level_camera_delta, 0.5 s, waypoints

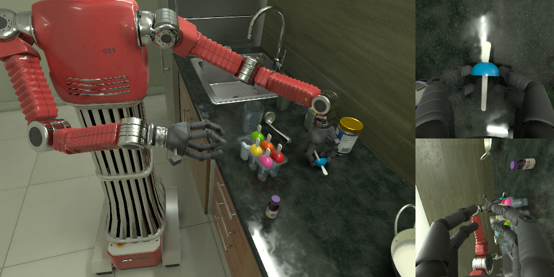R 47 491 557, 98 18 9, -19 98 5, 24, tips 18 -20 146, 18 20 147, -18 20 147, -18 -20 147. L 443 697 714, 14 98 -14, -97 11 -22, 43, tips 18 30 147, 18 -29 147, -18 -26 146, -18 26 146. Camera 1591, 2 65 76, 100 -3 0

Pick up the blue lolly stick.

R505501500501500501500t500500500i500500500m500500500r500500500 L490440497500500500486t500498500i500502499m500500500r500502500
